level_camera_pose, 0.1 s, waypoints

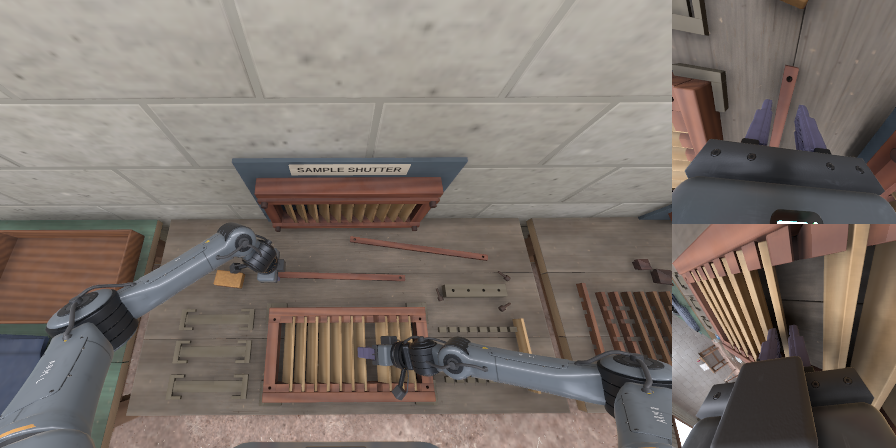R 86 901 -62, -64 77 0, 77 64 1, 17. L -197 887 176, 0 100 0, 1 0 100, 34. Base. Head 0 69. Camera 943, 0 93 36, 100 0 0
R522725235436577500577564501017 L451722294500600500501500600034 B500500500 E500500

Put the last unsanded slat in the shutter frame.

R526721235436577500577564501020 E502500
